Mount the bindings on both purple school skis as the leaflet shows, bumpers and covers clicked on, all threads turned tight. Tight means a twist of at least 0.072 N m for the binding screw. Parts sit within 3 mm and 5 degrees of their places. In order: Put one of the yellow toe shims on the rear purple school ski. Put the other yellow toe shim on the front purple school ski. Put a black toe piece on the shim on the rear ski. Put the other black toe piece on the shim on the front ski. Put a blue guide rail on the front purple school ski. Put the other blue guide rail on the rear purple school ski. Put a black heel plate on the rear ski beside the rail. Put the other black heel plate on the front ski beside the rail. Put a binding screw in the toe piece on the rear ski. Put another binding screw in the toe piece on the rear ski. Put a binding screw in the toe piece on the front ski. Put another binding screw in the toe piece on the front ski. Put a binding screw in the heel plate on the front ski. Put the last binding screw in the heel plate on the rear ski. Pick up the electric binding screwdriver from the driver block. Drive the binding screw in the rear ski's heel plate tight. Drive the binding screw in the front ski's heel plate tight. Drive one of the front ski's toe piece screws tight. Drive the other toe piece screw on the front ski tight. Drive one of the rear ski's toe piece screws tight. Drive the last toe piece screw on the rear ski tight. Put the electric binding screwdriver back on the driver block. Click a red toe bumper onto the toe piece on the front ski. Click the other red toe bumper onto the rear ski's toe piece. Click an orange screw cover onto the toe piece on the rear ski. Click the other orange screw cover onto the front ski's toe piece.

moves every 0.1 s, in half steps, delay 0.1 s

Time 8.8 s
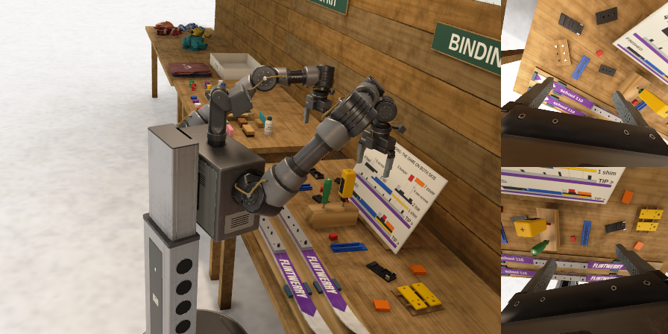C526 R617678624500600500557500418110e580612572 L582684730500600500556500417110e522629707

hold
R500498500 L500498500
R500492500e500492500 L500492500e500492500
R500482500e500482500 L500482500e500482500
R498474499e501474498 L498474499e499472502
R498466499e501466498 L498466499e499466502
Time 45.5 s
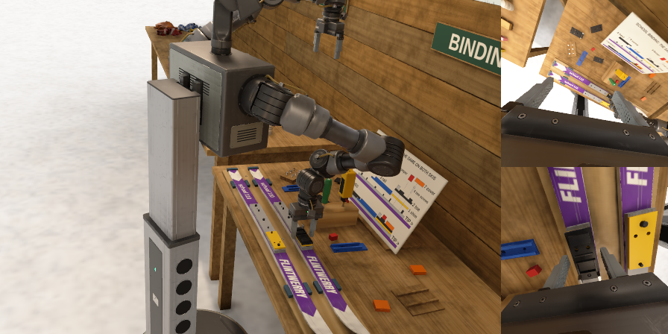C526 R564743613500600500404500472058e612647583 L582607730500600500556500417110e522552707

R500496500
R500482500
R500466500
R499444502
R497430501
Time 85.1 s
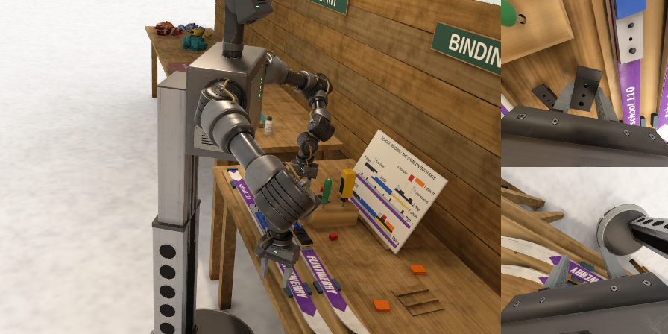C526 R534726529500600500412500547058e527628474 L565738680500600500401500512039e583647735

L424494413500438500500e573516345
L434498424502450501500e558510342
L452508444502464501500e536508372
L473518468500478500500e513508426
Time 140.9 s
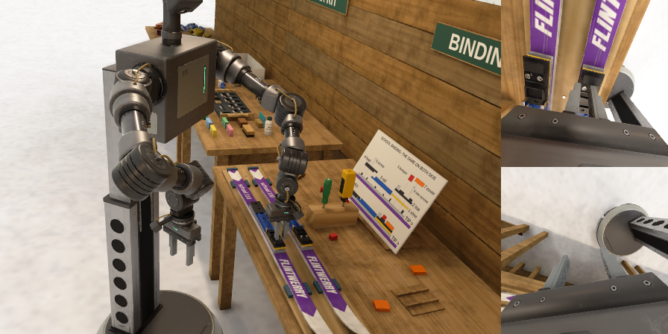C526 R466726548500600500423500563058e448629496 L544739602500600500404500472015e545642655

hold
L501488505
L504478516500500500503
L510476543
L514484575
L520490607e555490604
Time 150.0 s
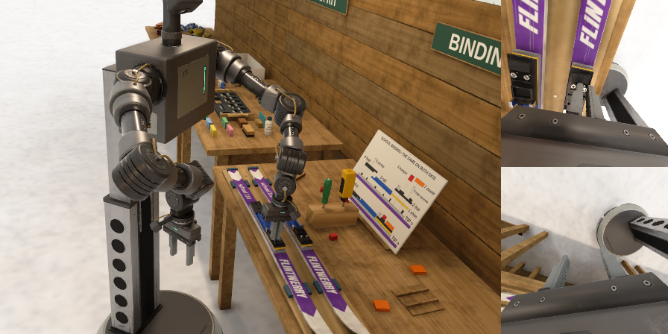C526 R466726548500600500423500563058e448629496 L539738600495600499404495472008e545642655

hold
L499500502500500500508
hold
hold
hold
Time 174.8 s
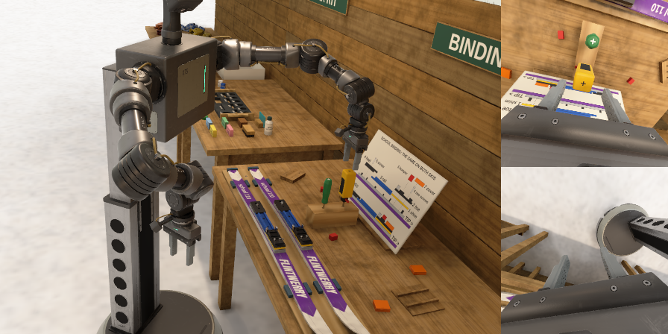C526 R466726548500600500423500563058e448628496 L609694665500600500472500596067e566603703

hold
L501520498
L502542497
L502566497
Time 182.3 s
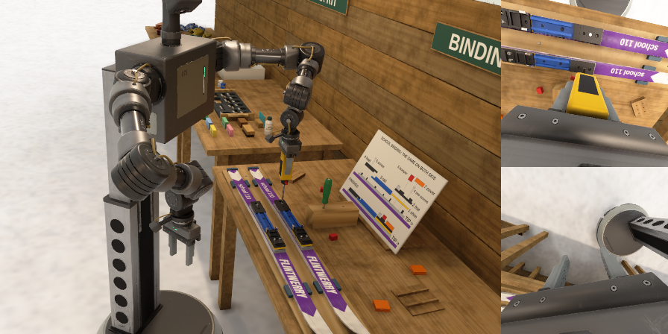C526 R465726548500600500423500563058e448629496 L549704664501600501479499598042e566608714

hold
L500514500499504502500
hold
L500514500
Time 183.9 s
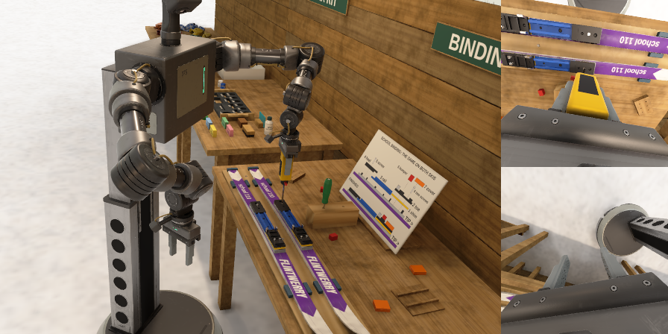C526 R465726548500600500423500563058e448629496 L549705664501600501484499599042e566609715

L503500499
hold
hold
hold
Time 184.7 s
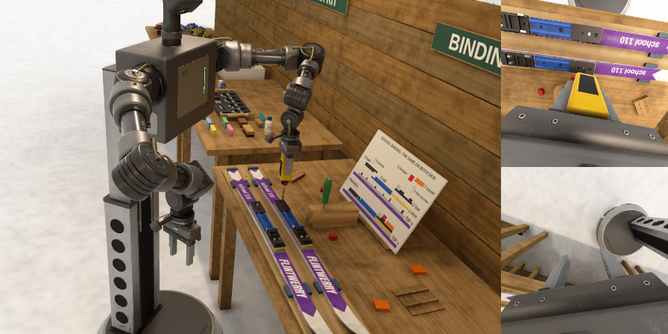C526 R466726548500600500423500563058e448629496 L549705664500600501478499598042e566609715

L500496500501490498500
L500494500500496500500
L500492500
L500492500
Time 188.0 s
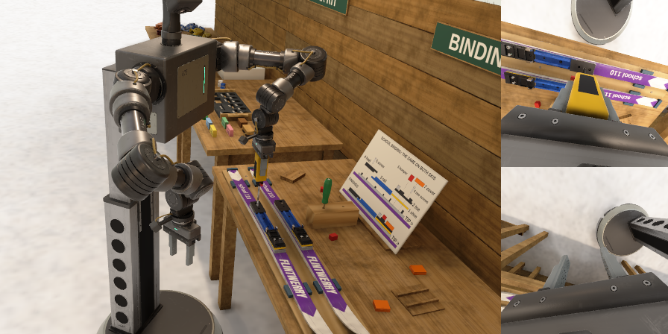C526 R465726548500600500423500563058e448629496 L525704657501600501472499596042e565608692

hold
L500512500499504502500
hold
L500512500
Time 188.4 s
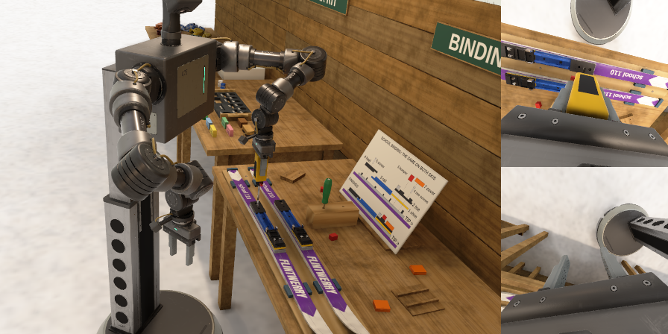C526 R465726548500600500423500563058e448629496 L525704657501600501474499597042e565608692

L500512500499502502500
L500512500497504501500
hold
L500512500
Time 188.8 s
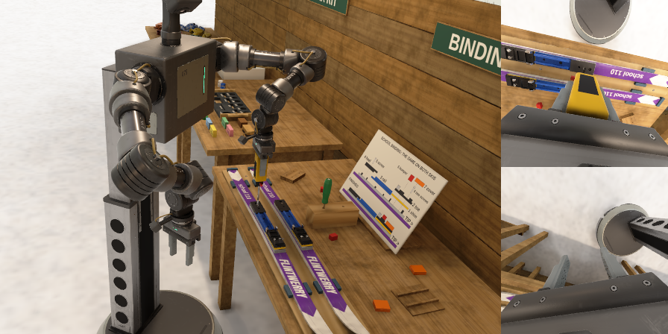C526 R465726548500600500423500563058e448629496 L525704657501600501476499597042e565608692

L500512500499502502500
L500512500499504502500
L500512500
hold
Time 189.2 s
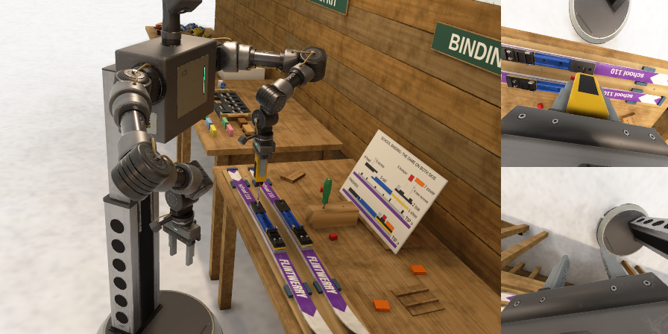C526 R465726548500600500423500563058e448629496 L525704657501600501477499597042e565608692

L500514500497502501500
L500512500497504501500
hold
L500512500499502502500
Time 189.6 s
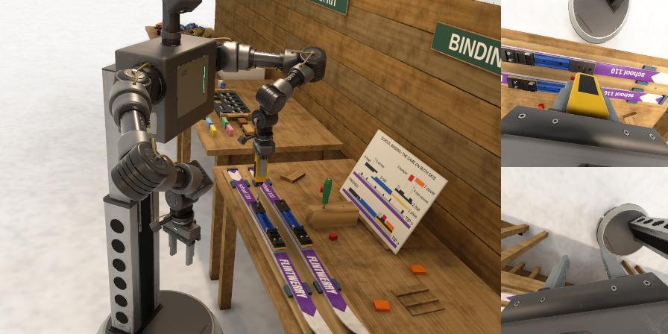C526 R465726548500600500423500563058e448629496 L525705657501600501479500598042e565608692

L500514500499502502500
L500512500499504502500
hold
L500512500
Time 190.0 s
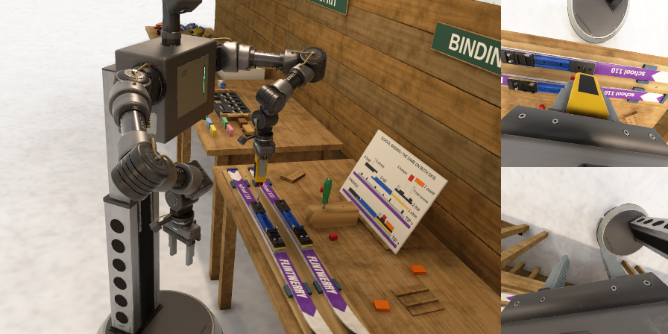C526 R465726548500600500423500563058e448629496 L525705657501600501481499598042e565609692

L500514500497502501500
hold
L500512500497504501500
hold
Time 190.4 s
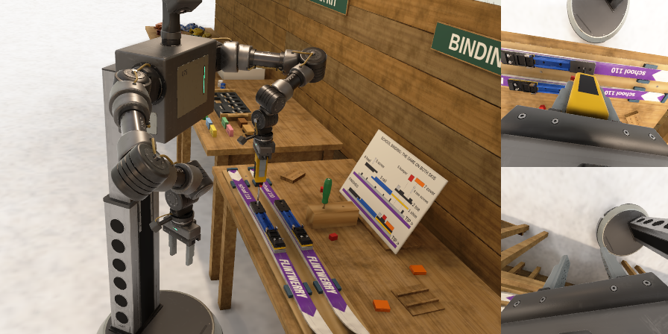C526 R465726548500600500423500563058e448629496 L525705657501600501482500598042e565609692

L502514501498504503500
L503498499500500500500
hold
hold
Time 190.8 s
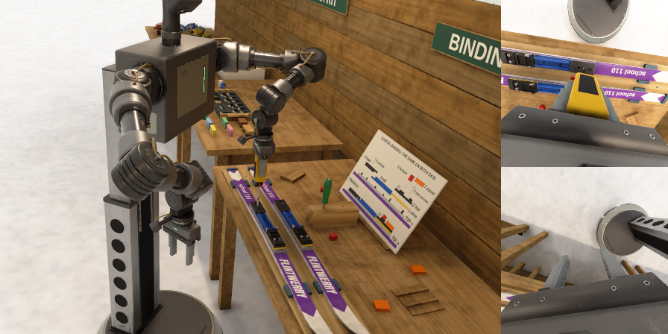C526 R465726548500600500423500563058e448629496 L525705657501600500481500598042e565609692

hold
hold
L500498500500490500500
L500498500498480499500
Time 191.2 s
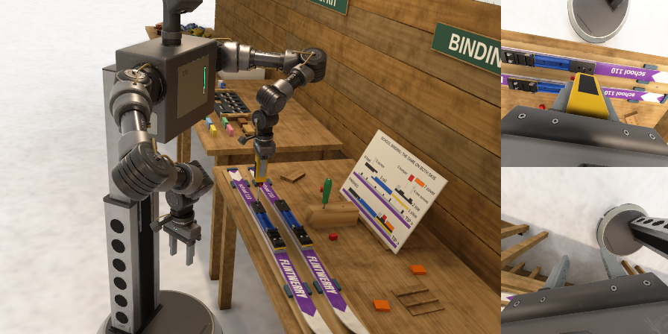C526 R466726548500600500423500563058e448629496 L525705657501600501478499598042e565609692

L500498500498480499500
L500496500498488499500
L500492500
L500490500
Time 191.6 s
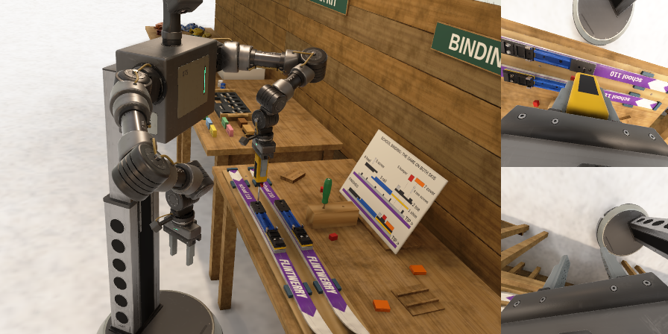C526 R466726548500600500423500563058e448629496 L525704657501600500469500595042e565608692

hold
hold
L497498501502498501500
hold
L500498500
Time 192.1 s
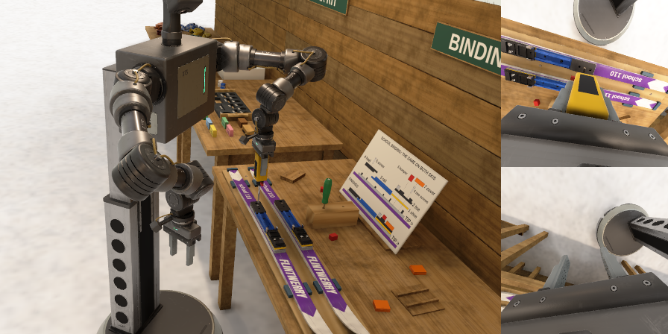C526 R466726548500600500423500563058e448629496 L525704657501600501468500595042e565608692

hold
hold
L503488488
L506476471
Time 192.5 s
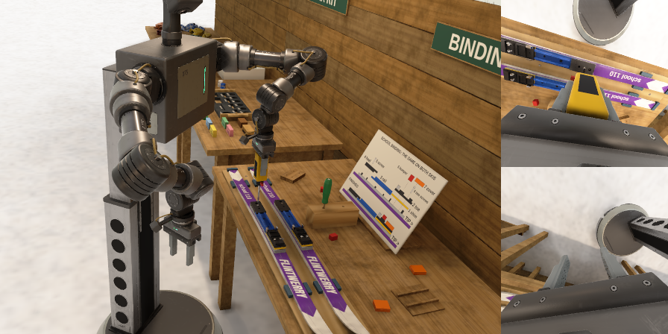C526 R466726548500600500423500563058e448629496 L525703657501600501468500595042e565607692

L515474435
L522480404
L528486377e480482423
L531490365498500499500e475488416
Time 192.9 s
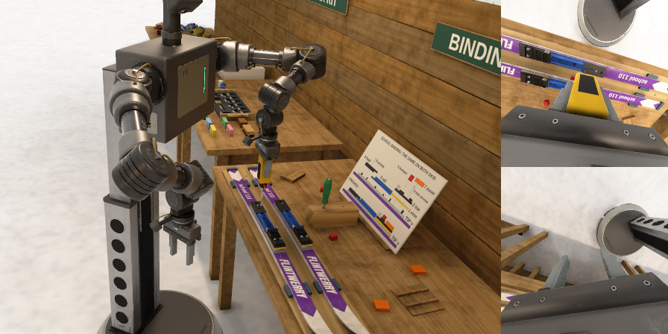C526 R466726548500600500423500563058e448629496 L529699639501600501468499595042e562603681

L533492362e468496412
L530494367e464504411
L527498375e460504414
L525502387497500501500e457508419
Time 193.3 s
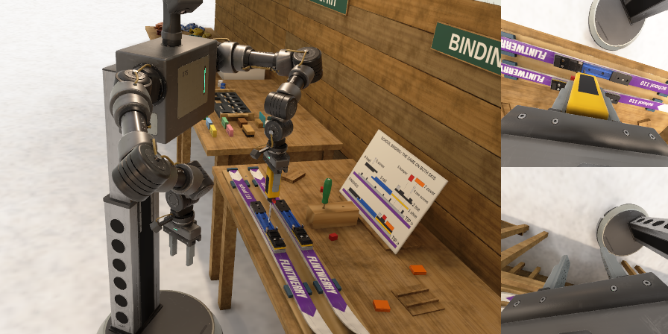C526 R466726548500600500423500563058e448628496 L535698612500600501468499595042e555603662

L520512419e466512440
L512518452
L507514481
hold
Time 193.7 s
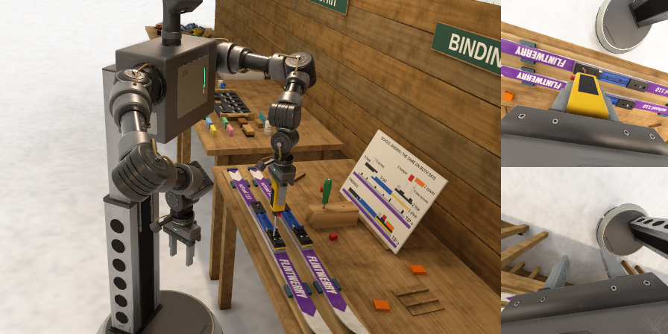C526 R466726548500600500423500563058e448629496 L538702599500600500468500595042e549606653

hold
L498498503
hold
L500504500
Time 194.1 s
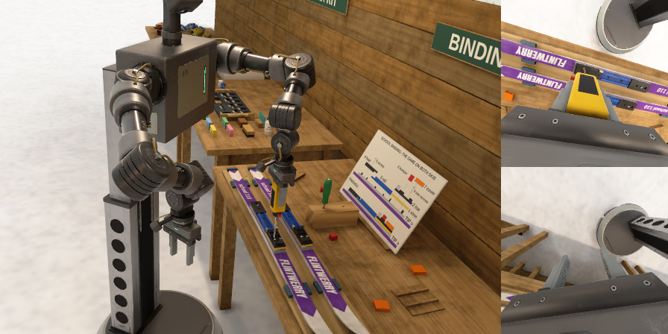C526 R466726548500600500423500563058e448629496 L538702600500600500468500595042e549606654

L503512502
L505514503
hold
hold
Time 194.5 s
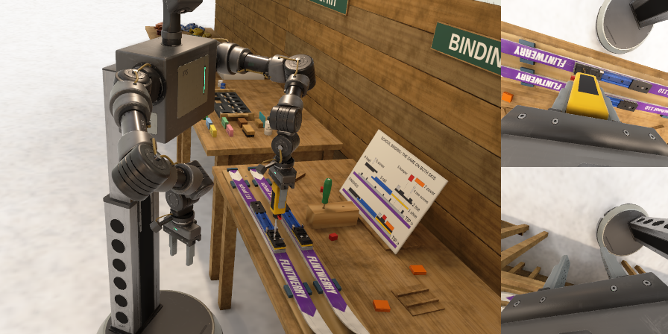C526 R465726548500600500423500563058e448629496 L538703600500600500468500595042e550607654

hold
hold
hold
hold
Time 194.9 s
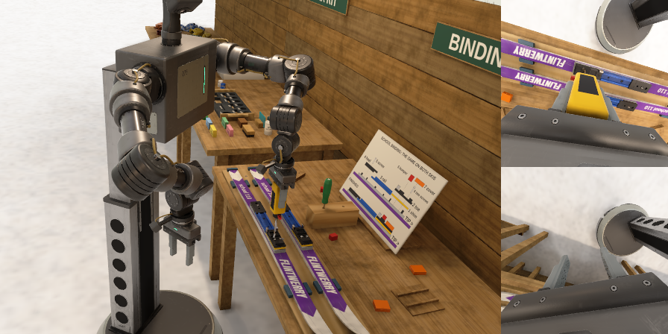C526 R465726548500600500423500563058e448629496 L538703600500600501468499595042e549607653

L501506498
L501510498498502499500
L501512498
L499514497497504501500
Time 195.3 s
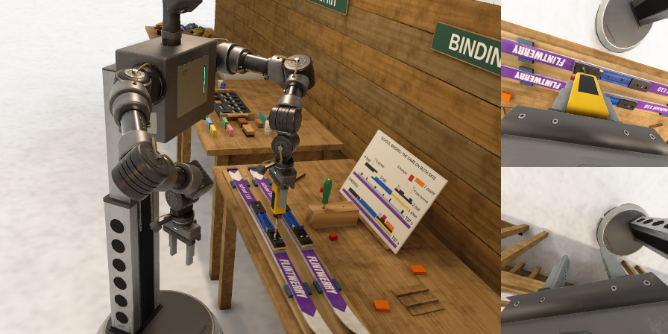C526 R465726548500600500423500563058e448629496 L539703600501600501468499595042e549607653

hold
L497516501498504503500
hold
hold
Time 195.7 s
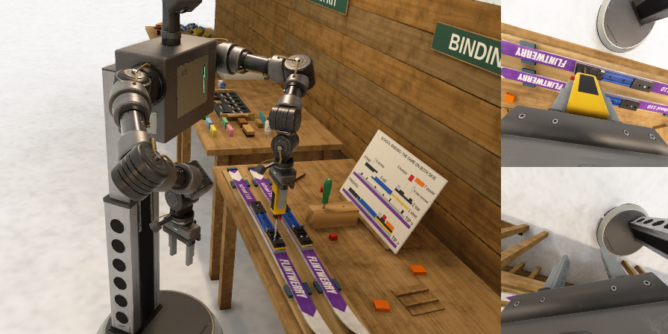C526 R465726548500600500423500563058e448629496 L538703600500600500470500596042e550607653

L503514499500504500500
hold
L497516498498504503500
hold
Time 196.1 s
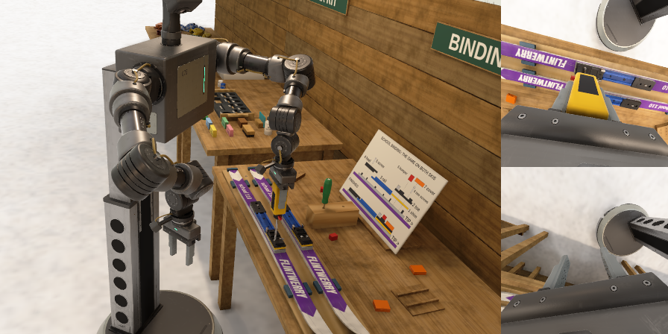C526 R465726548500600500423500563058e448629496 L538704600500600500472500596042e549607653

L502514501499502497500
L501514498497504501500
L498514499498504503500
L501516503
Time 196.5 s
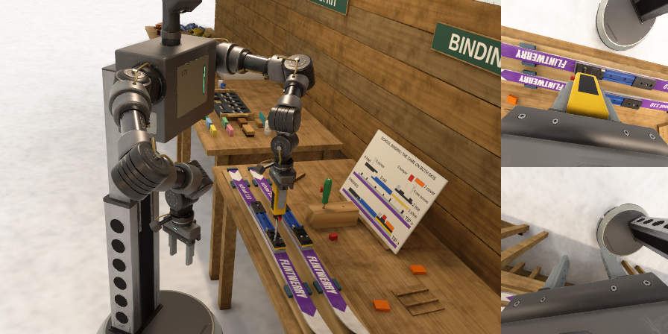C526 R465726548500600500423500563058e448629496 L538704600500600500474500597042e550607653

L502516501501502498500
L499516497498504499500
L498514499
L501514503501502503500
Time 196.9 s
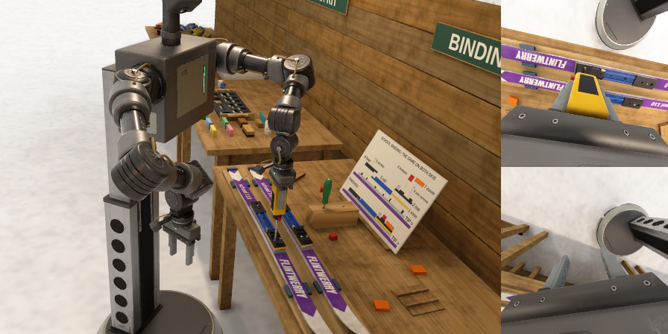C526 R465726548500600500423500563058e448629496 L538704600500600500476500597042e549607653

L503516502500502500500
hold
L498514499498504503500
L499514502
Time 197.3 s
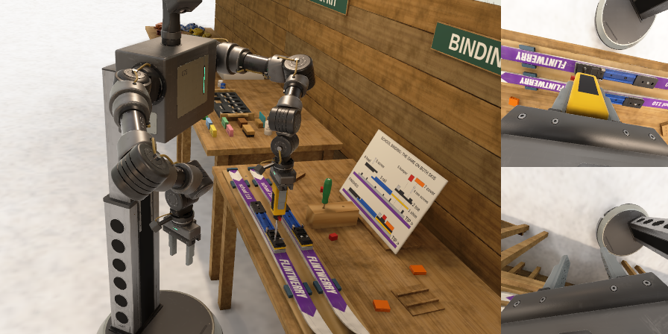C526 R465726548500600500423500563058e448629496 L538704600500600500477500597042e549607653

L502516501501504498500
hold
hold
L500512500497502501500
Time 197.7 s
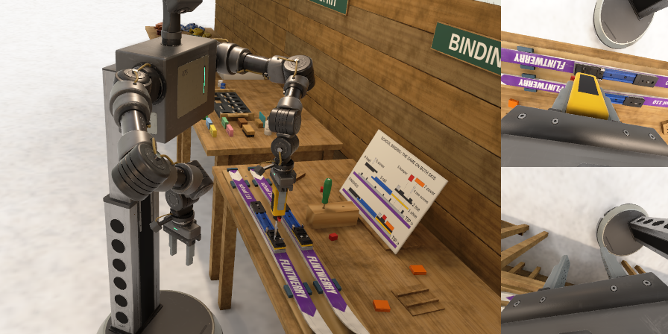C526 R465726548500600500423500563058e448629496 L539705600501600501478500598042e549608653

L500514500499504502500
L500514500499504502500
L500514500499504502500
L500516500499504502500
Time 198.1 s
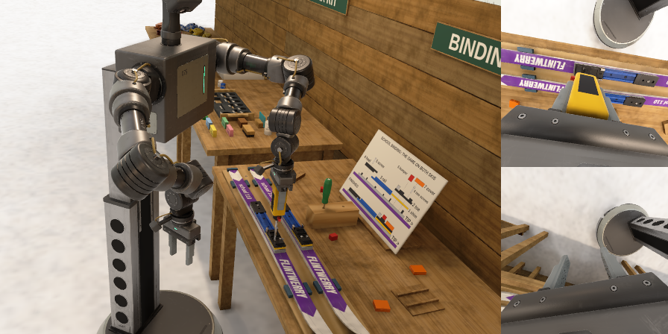C526 R465726548500600500423500563058e448629496 L539705600501600500480500598042e549608653

hold
L500516500499504502500
L503500499500500500500
hold
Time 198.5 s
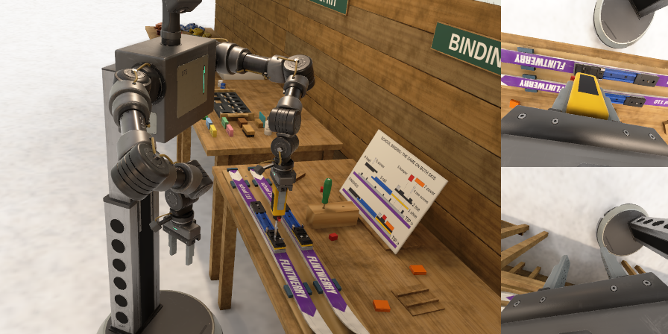C526 R465726548500600500423500563058e448629496 L539705600501600500479501598042e549608653

hold
hold
hold
L500500500499490497500
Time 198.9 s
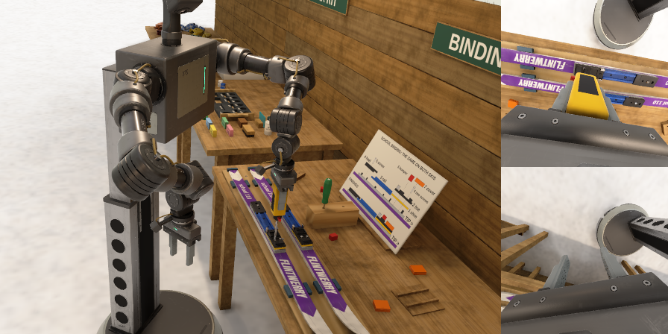C526 R465726548500600500423500563058e448629496 L539705600500600500478500598042e549608653

L500498500499480497500
L501498498500480500500
L503496499500488500500
L500494500
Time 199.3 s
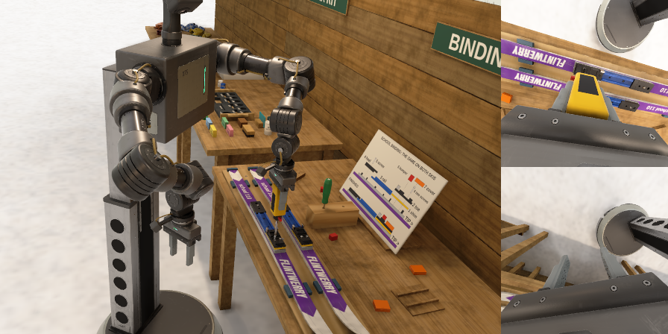C526 R466726548500600500423500563058e448629496 L539705600500600501467499594042e549609653

L499490502499498497500
hold
hold
hold
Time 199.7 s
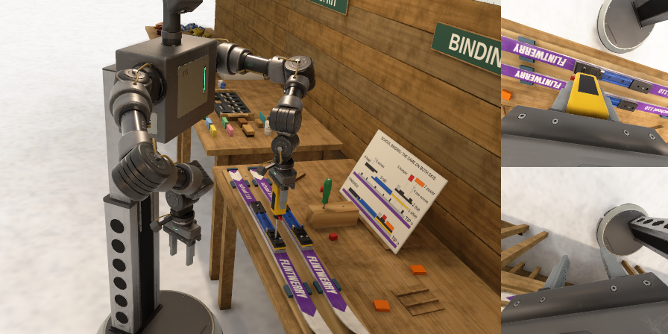C526 R466726548500600500423500563058e448629496 L539704600501600501466500594042e549608653

L508490502
L518482506
L524484507497500501500
L522492506
L514496504
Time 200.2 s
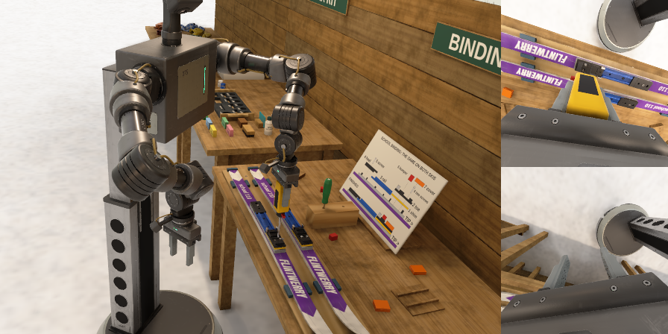C526 R466726548500600500423500563058e448629496 L542702601501600500466500594042e551606655

hold
hold
hold
L499498502
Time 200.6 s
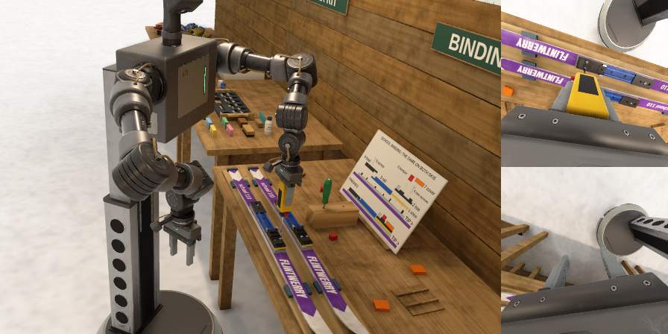C526 R466726548500600500423500563058e448629496 L544702601501600499466501594042e551606656

hold
hold
L499498502
hold
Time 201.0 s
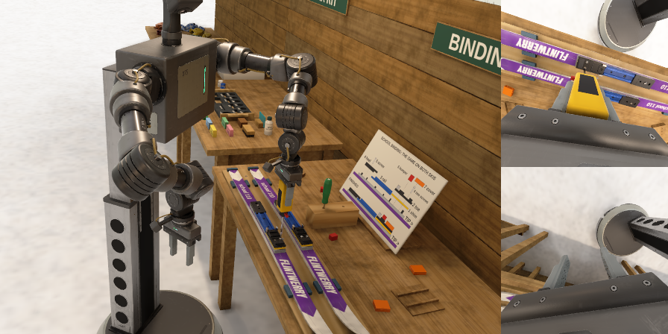C526 R466726548500600500423500563058e448629496 L544702601501600499466501594042e551606656

hold
L499498502
hold
L499502502
L500510500
L500514500502500501500
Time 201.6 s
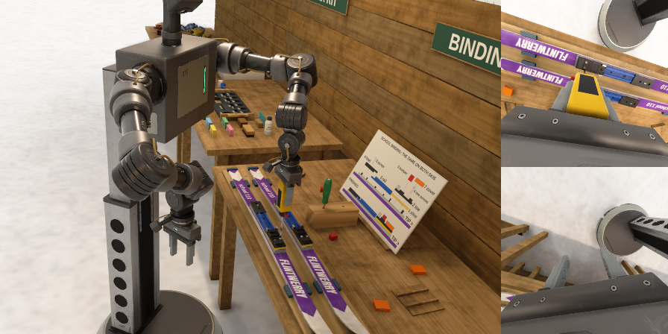C526 R466726548500600500423500563058e448629496 L544702602501600499466501594042e551607656

hold
L499500502500500500500
L499498502
hold
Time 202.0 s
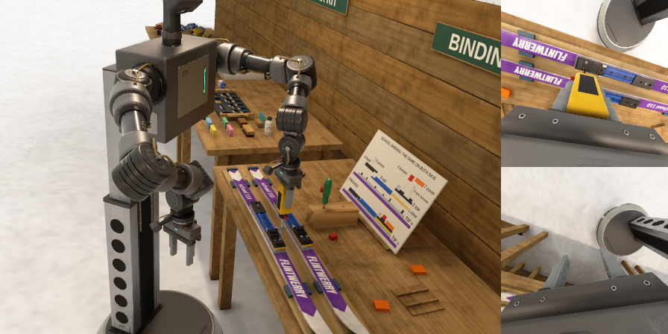C526 R466726548500600500423500563058e448629496 L544704602500600500466500594042e551608656

hold
L500504500
L500510500500502500500
L500514500
